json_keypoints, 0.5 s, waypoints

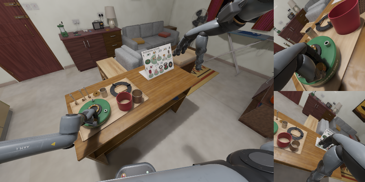R 439 -244 486, 0 0 -100, 97 25 0, 96, tips 17 -13 122, 29 106 123, 6 107 125, -18 107 121. L 435 235 85, -1 1 -100, -100 2 1, 21, tips 17 -27 124, 25 -64 125, 6 -64 124, -13 -41 59. Camera 129 -9 660, 68 -8 -73, -12 -99 0
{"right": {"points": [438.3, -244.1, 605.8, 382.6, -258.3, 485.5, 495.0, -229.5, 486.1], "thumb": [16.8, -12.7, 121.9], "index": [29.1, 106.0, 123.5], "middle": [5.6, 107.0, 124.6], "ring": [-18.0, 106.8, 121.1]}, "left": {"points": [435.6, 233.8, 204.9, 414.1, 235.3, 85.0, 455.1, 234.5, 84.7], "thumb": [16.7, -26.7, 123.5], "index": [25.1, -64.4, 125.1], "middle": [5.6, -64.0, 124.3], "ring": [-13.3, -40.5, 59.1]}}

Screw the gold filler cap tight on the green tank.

{"right": {"points": [438.8, -244.5, 606.2, 383.2, -258.6, 486.0, 495.5, -229.9, 486.5]}, "left": {"points": [433.3, 233.2, 204.9, 423.2, 242.4, 84.9, 441.9, 223.3, 84.8], "thumb": [18.6, -44.3, 118.7], "index": [24.1, -53.6, 122.2], "middle": [5.6, -56.1, 121.4], "ring": [-13.2, -41.3, 57.5]}}
